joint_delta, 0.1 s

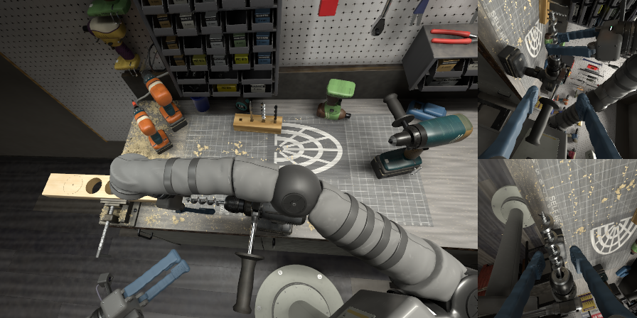R joints 116 -18 -123 42 -109 150 -55, 519 38 225, -26 -41 -88, 70 -70 12, 46. L joints 21 51 4 120 -77 86 -150, 414 185 281, 7 -99 -15, 15 -14 98, 68. Camera 267 27 898, 41 -17 -90, -58 -81 -11

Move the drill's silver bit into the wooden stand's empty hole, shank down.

R500503510511498489515460
